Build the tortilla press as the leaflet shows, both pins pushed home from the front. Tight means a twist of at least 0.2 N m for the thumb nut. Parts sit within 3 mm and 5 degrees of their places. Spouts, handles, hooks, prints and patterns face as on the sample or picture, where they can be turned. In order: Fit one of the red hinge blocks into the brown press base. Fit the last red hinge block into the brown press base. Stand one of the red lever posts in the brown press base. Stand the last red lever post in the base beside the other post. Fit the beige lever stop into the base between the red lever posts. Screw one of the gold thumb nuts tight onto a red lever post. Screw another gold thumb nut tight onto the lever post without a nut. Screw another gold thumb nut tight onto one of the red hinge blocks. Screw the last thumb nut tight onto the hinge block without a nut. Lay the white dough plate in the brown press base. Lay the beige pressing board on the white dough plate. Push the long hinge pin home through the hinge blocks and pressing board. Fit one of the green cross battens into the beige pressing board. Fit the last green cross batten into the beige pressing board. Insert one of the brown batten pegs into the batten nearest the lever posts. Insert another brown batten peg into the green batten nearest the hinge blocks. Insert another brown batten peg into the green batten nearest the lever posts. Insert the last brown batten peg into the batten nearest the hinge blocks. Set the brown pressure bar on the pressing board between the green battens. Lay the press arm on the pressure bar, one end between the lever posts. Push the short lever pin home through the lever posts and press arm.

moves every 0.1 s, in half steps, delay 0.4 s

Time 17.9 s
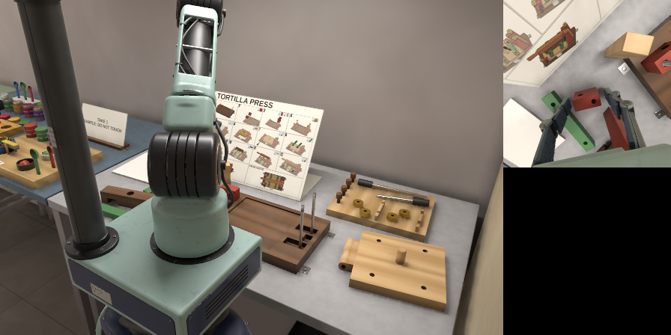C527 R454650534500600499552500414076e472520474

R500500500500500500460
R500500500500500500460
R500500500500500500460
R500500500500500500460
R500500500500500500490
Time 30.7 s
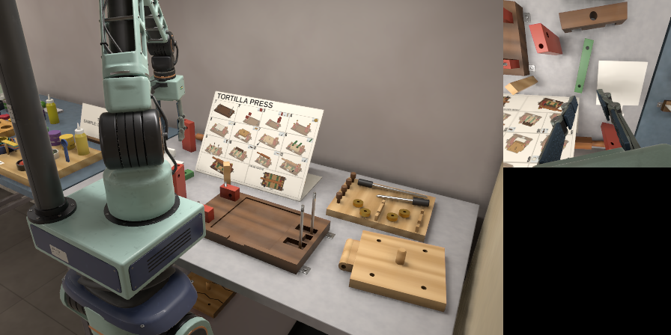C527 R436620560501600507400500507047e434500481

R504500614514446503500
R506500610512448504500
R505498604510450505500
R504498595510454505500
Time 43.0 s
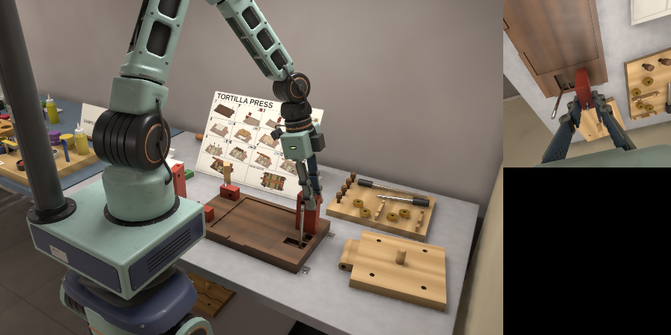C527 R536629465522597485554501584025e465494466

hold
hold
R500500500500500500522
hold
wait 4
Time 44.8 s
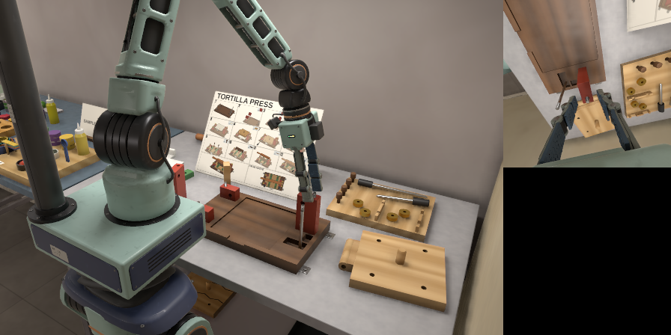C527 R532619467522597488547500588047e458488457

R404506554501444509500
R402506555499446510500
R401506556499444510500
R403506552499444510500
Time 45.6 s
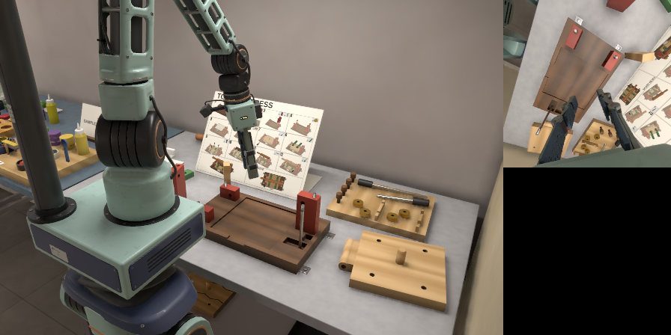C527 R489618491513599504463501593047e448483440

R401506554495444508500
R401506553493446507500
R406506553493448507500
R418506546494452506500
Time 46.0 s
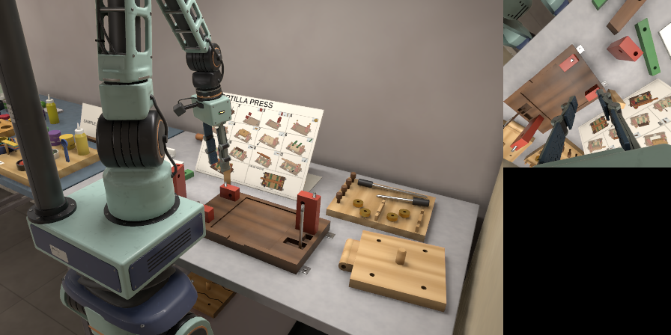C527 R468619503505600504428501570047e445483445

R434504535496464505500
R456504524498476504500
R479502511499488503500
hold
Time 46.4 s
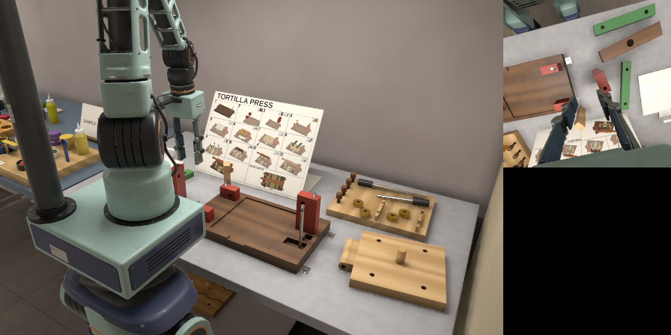C527 R449620514501600500408501538047e441486454

hold
hold
hold
hold
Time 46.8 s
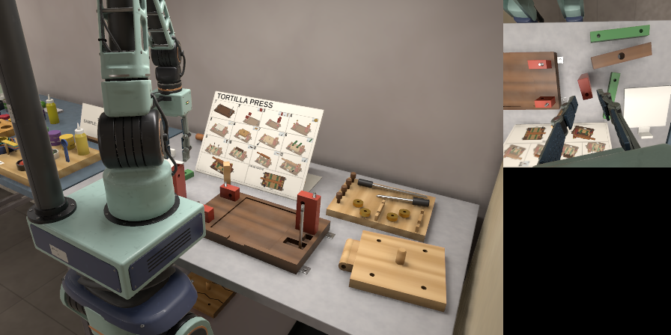C527 R445620516500600499405501531047e440487457

hold
R500516500
R502532499
R502542499
R501546502e491516534
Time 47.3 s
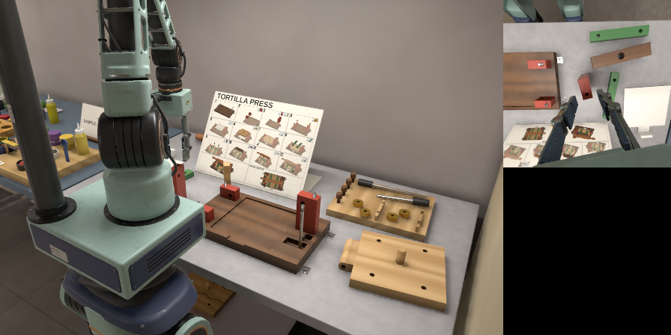C527 R445620516500600499405500531047e440487457

R501540502e490516533
R500532500
R500518500
hold
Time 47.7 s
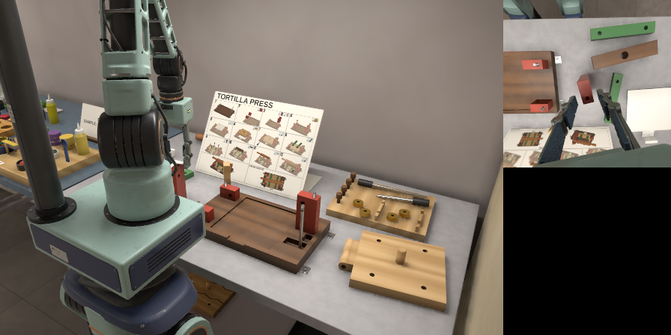C527 R445629516500600499405500531047e439489463

hold
hold
R500500500500502500460
R500500500500502500460
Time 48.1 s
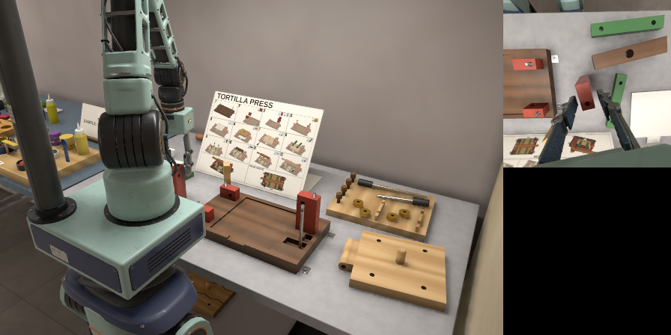C527 R445633516500600499405500531047e439491467

R500500500500500500460
R500500500500500500461
hold
hold
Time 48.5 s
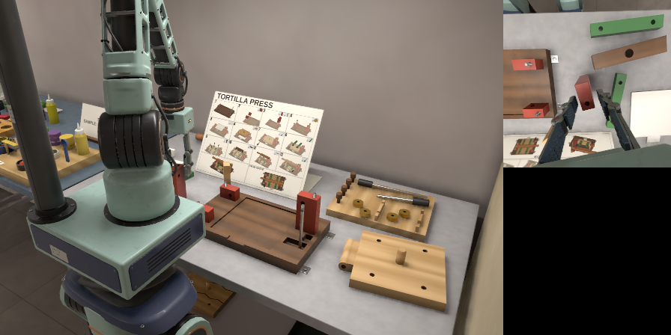C527 R445633516500600499405500532032e439491467

hold
hold
R500484500
R506466498500502500500
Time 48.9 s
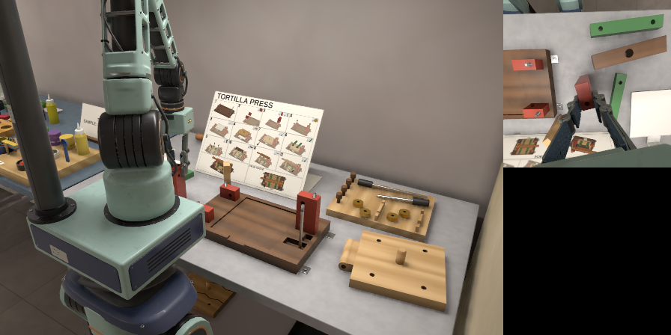C527 R445633516500600499405500532025e439491467

R531454492500514500500
R556448488500526500500
R572444483500532500500
R576446482500534500500
R579446483500538500500
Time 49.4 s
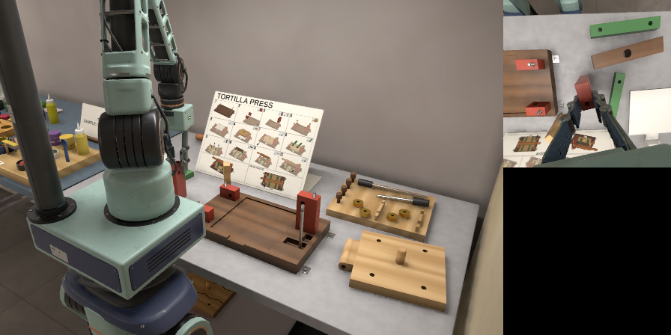C527 R446629516500600499406500534025e440489462

R579446483499536498500
R578448481499536498500
R573452477497536499500
R572454475499536498500
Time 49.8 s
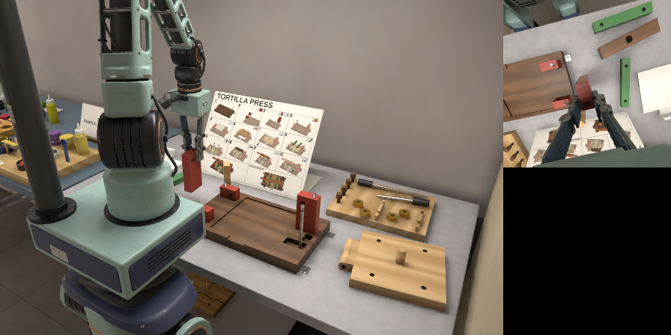C527 R462617512499600500417499556025e444485451

R570456472500536500500
R567460467500536500500
R562466463499536498500
R561470459499536498500
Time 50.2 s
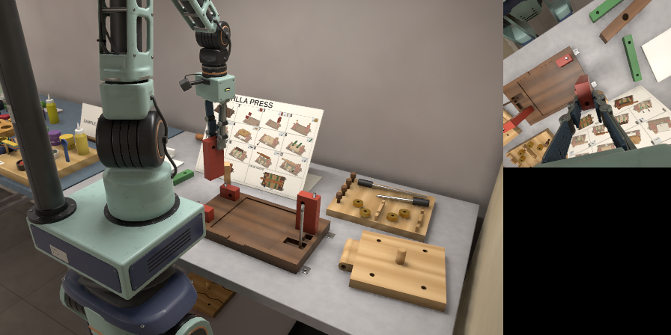C527 R481604507499600499438500579025e447483444

R558474453500536500500
R555476453500534500500
R552478448499536498500
R550482444499536498500
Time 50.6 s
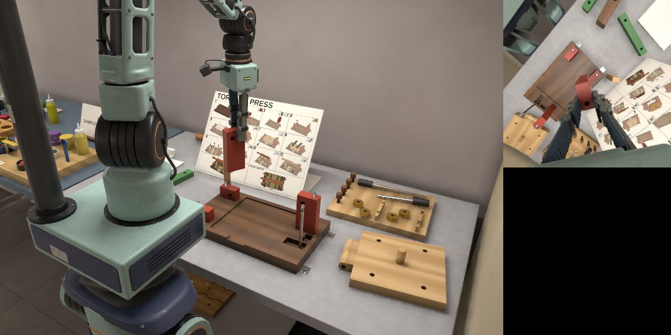C527 R495596498499600500463500593025e449483439

R548486441498536501500
R546490438498536501500
R545492436499536498500
R541494431499536498500
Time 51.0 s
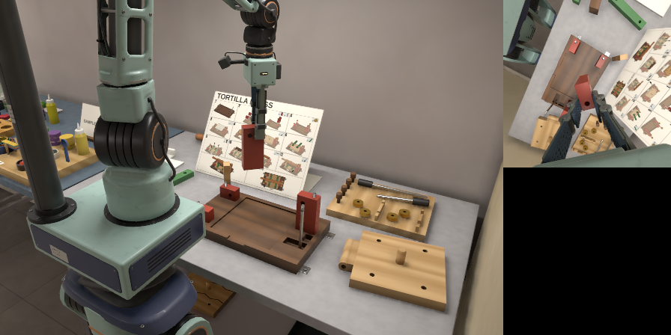C527 R505592489499600500486500599025e449482434

R539498430500536500500
R537500429500536500500
R536500427497536499500
R535502428497536499500
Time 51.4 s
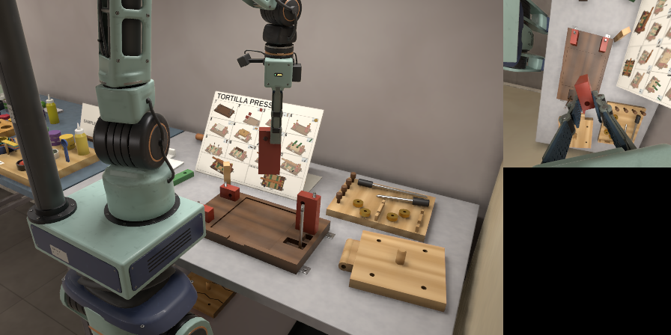C527 R516590473499600500517500599025e450482430

R534510434500532500500
R524520456500522500500
R512526478497510499500
R504518495
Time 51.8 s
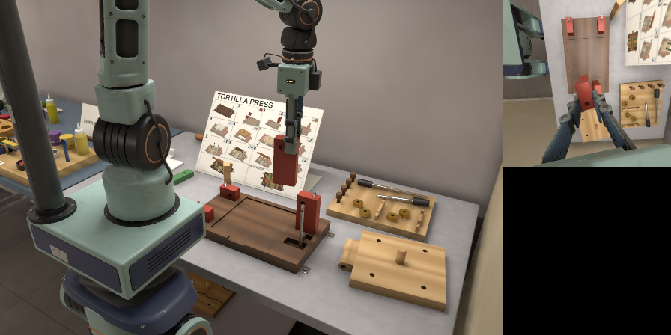C527 R523590459499600500541500591025e451482429

hold
hold
hold
R500500500
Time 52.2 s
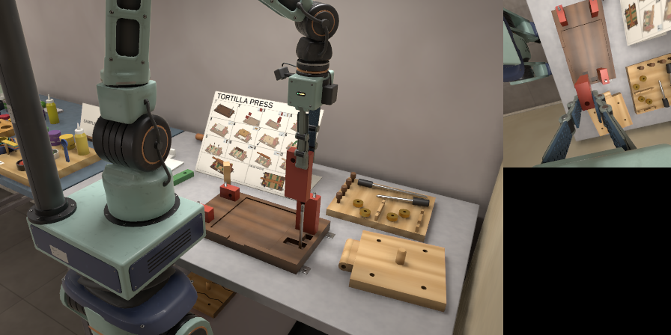C527 R527594451498600500553501585025e453482433

hold
hold
R500504500
R500508500500502500500
R498510501
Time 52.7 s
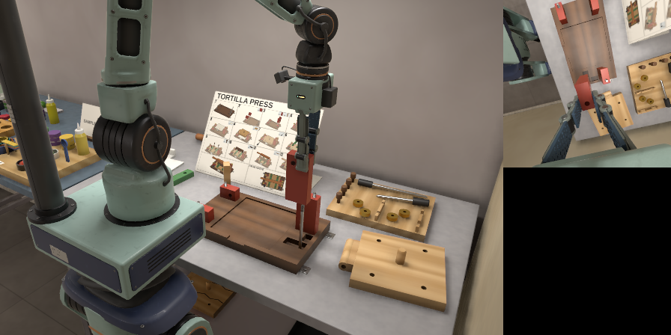C527 R527595451499600500553501585025e453482433

R498512501
R500514500502500499500
R500516500
R500520500
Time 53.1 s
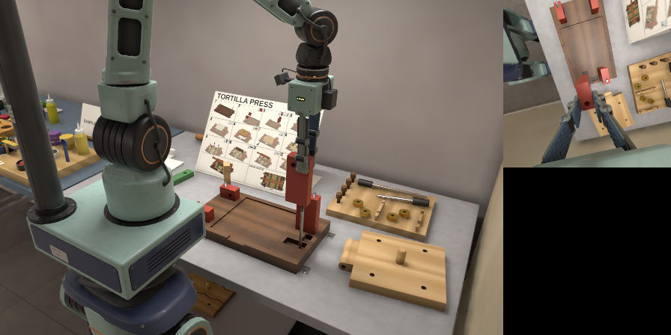C527 R527597451499600500553501585025e454483434

R500524500
R500522500
hold
hold
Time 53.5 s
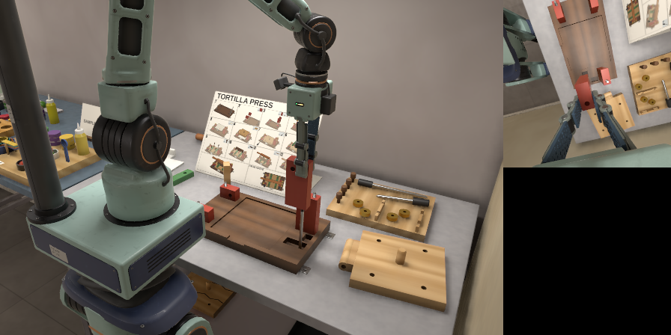C527 R527599451499600501554500584025e455483435

hold
R500526500
R500540500
R500552500
R500554500e522510543
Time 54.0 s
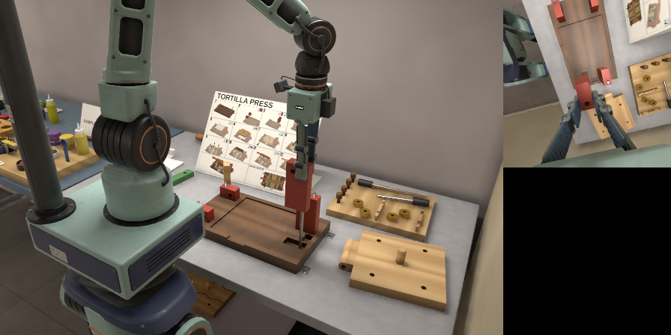C527 R527600451499600501553500585025e455483436

R500554500e522512543
R500556500
R500554500
R500554500
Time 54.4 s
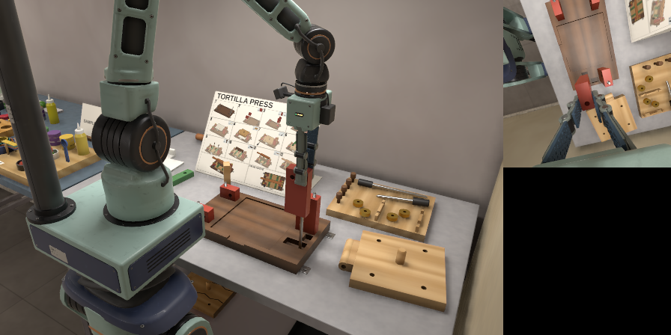C527 R527606451499600501554500584025e458484441

R500554500
R500554500
R500556500
R500554500
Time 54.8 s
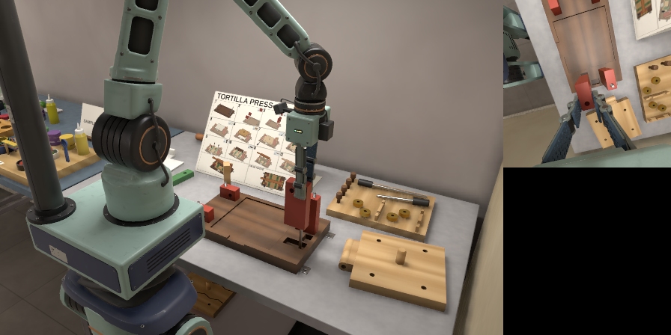C527 R527614451499600501554500584025e463486448

R500550500
R500544500
R500540500
R500534500
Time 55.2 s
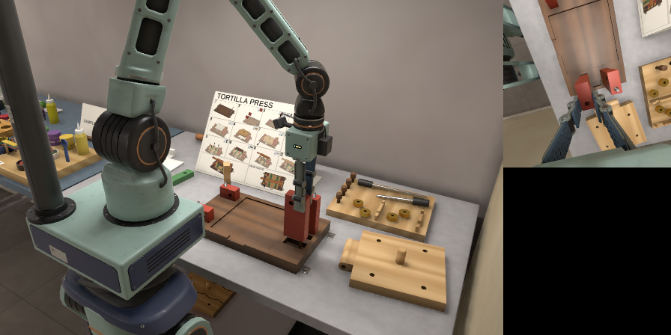C527 R527624451499600501554500584025e469489452

R500526500
hold
hold
R500508500
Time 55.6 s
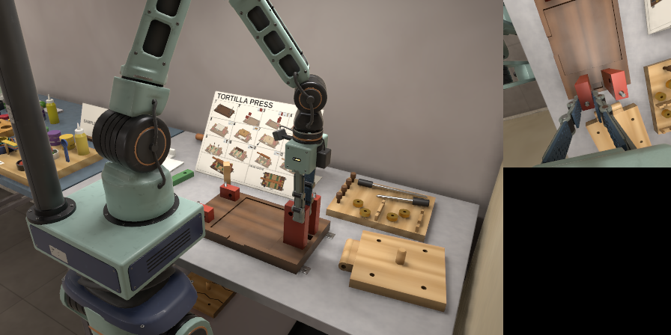C527 R527629451499600501554500584025e472491455

R500504500
R500502500
hold
hold
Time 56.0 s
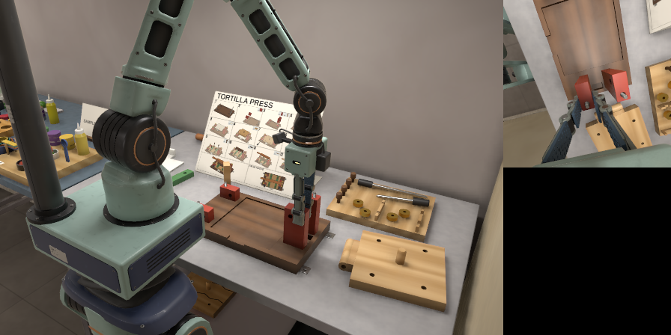C527 R527630451499600501554500584025e472492455

R500502500498500501516
hold
hold
hold
hold
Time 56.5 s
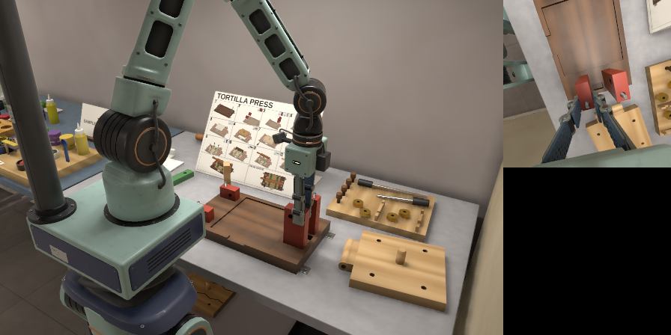C527 R527630451499600500554500584027e472492455

hold
R500484500
R498466501
R496444505500496500500
R491432513500488500500
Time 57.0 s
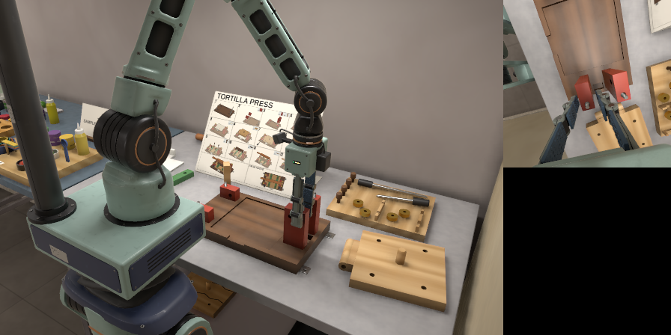C527 R527630451499600500554501584041e473492455

R474452541500466500500
R456482568500444500500
R450502582498434501500
R448510583500430500500
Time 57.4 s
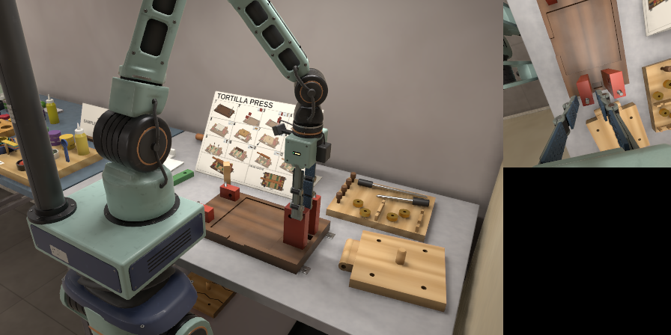C527 R526619452499600500550500587041e464487449

R448510586500430500500
R447510584500430500500
R448510583501432502500
R447510584501430502500
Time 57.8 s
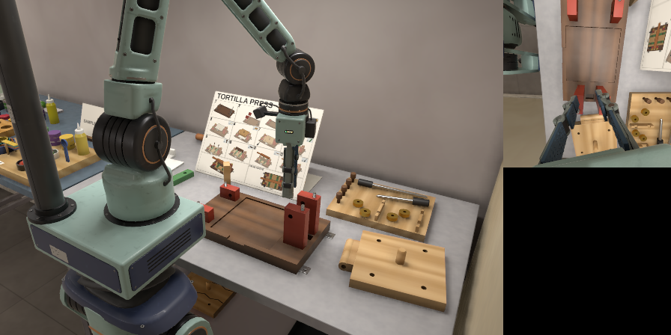C527 R518617466499600499512501599041e458485447

R450510582503432501500
R450510582503432501500
R447510581501432502500
R448508583501432502500
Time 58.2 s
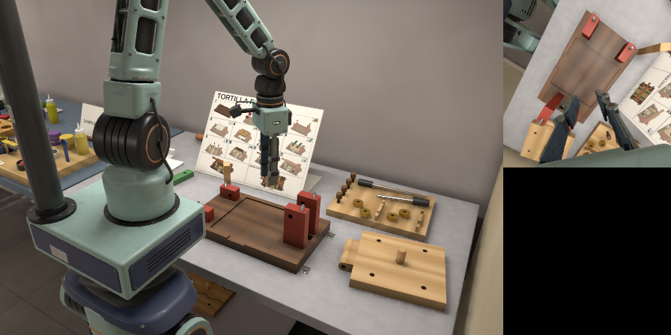C527 R505619487500600499453501588041e456486451

R448510583501432502500
R448510583503432501500
R450508577503434501500
R452508573500438500500
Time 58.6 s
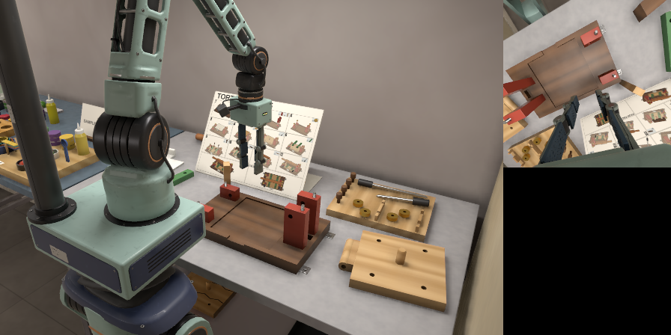C527 R494621505500600499415500553041e455488458

R464506556500454500500
R477504538503470501500
R490502518503484501500
hold
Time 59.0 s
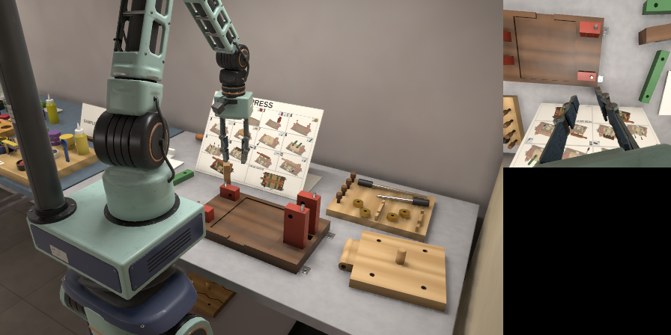C527 R484623520500600499401500510041e454492467

hold
hold
hold
hold
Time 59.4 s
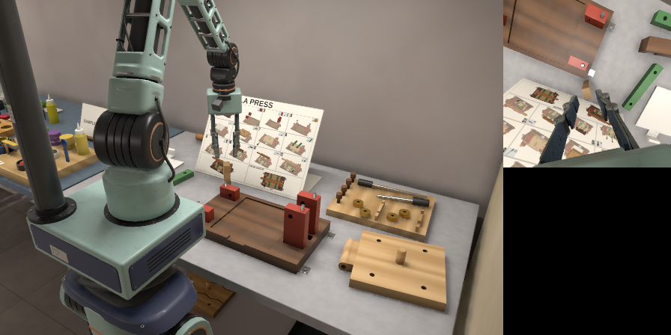C527 R480624527500600499401500490041e455493469

hold
R500516500
R499532498
R500544500500498500500e501516528
R500546500
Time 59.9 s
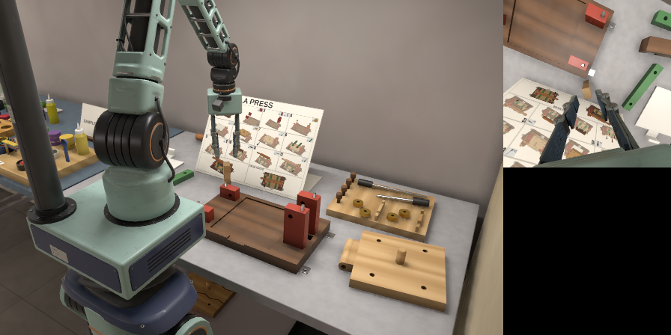C527 R480624527500600500400500490041e455493469

R500542500
R500534500
R500520500
hold
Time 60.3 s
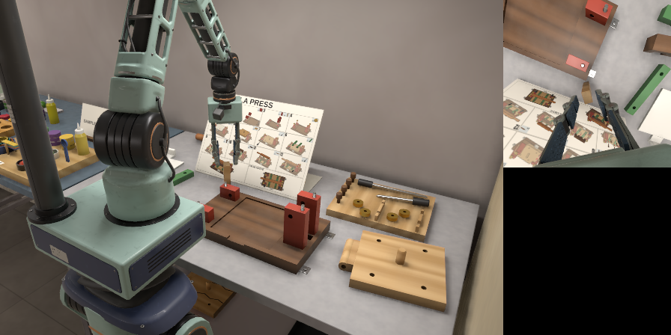C527 R480633527500600500401500490041e456497475

hold
hold
R500500500500500500460
hold
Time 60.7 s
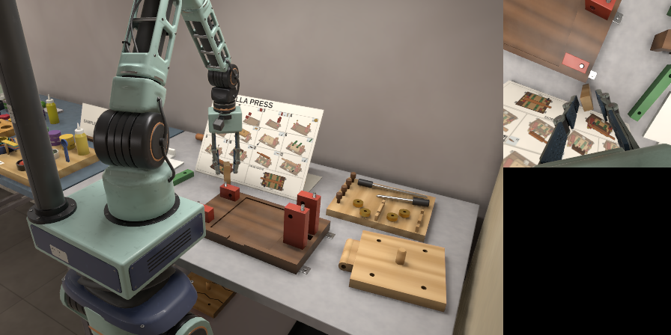C527 R480637527500600500401500490041e457499478

hold
hold
hold
hold
hold
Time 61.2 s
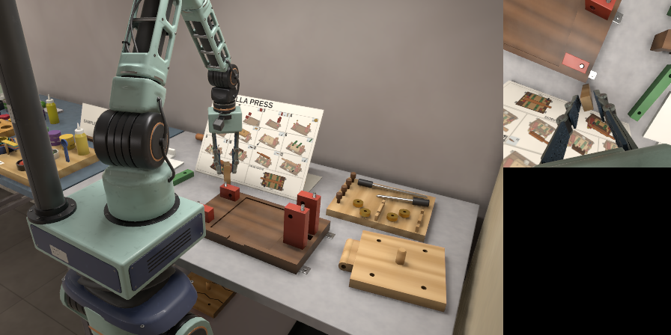C527 R480638527500600500401500490019e457499478

hold
R500484500
R500466500
R500444500
R503428498
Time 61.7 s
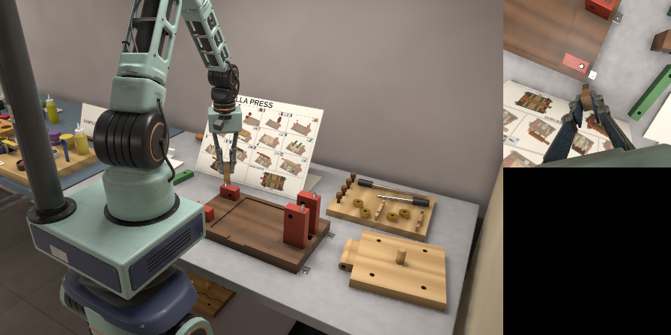C527 R480638527500600500401500490018e457499478

R510418486500504500500
R521424473500508500500
R537442450498514501500
R551460432498518501500
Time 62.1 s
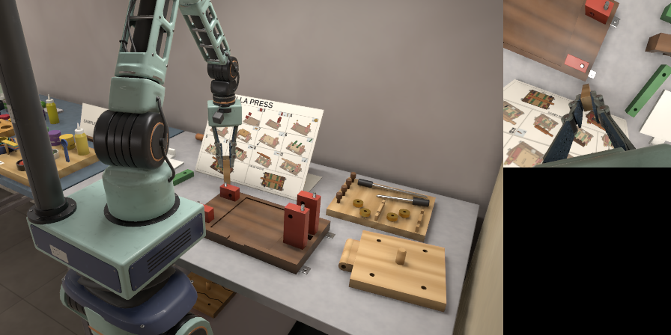C527 R480628527500600500401500490018e454494470

R559472422498520501500
R563476420498522501500
R561478421500522500500
R561478421499522498500
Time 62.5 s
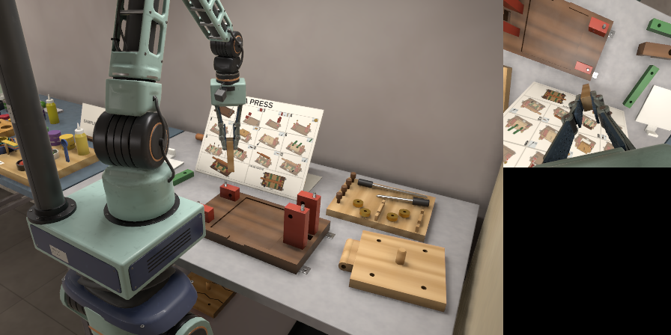C527 R486614519500600500400500498018e454488457

R562478418497522499500
R563478420498522501500
R562478422498522501500
R563478420497522499500
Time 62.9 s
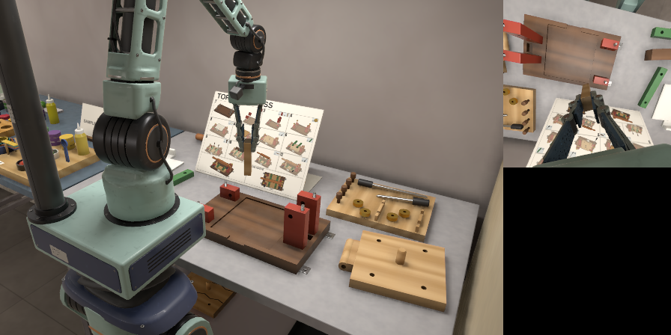C527 R501608499499600501401499516018e454485447

R563478420499522498500
R562478418499522498500
R560482419500522500500
R558492423498522501500
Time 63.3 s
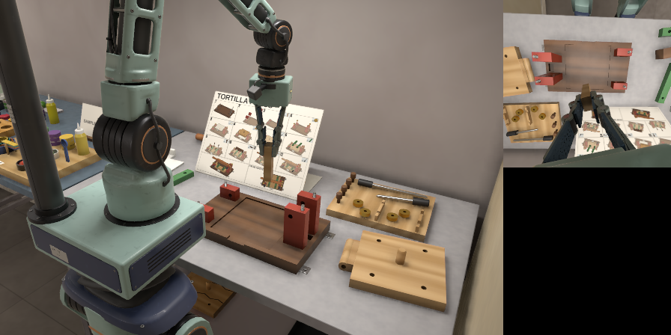C527 R513603484498600501405498531018e455483440

R550522437497518499500
R536554456499512498500
R520574475499506498500
R506582491
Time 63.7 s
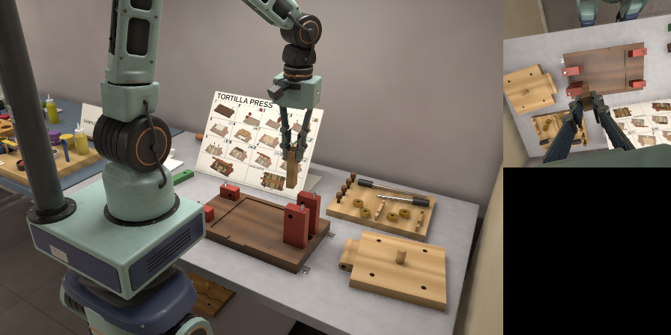C527 R527599464498600501412498548018e458484438

R500580500
R498576501e541524538
R500562500
R500540500
